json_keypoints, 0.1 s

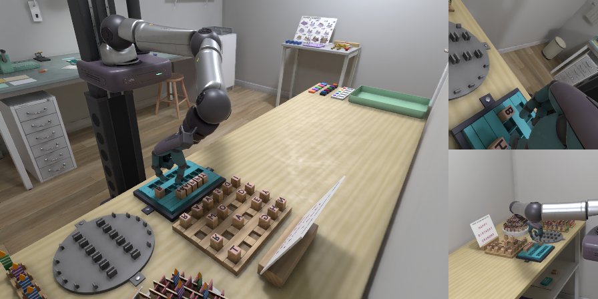R 552 -194 77, 0 -1 -100, -89 -45 1, 15, tips 16 26 124, 15 68 125, 6 43 73, -10 40 66, -21 39 59. Camera 1024 -537 503, -55 66 -51, 76 65 2
{"arm": {"points": [552.0, -193.2, 197.2, 567.0, -186.5, 77.1, 536.0, -202.1, 77.4], "thumb": [15.6, 25.7, 124.0], "index": [15.4, 68.0, 125.1], "middle": [6.3, 42.8, 73.5], "ring": [-10.0, 40.0, 65.8], "little": [-21.3, 38.8, 59.1]}}

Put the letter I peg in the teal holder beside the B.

{"arm": {"points": [566.9, -168.2, 197.7, 577.6, -156.1, 77.5, 555.9, -183.0, 77.8], "thumb": [15.5, 25.8, 124.0], "index": [15.3, 67.6, 125.0], "middle": [6.2, 43.0, 73.8], "ring": [-10.1, 39.8, 66.2], "little": [-21.3, 38.8, 59.7]}}
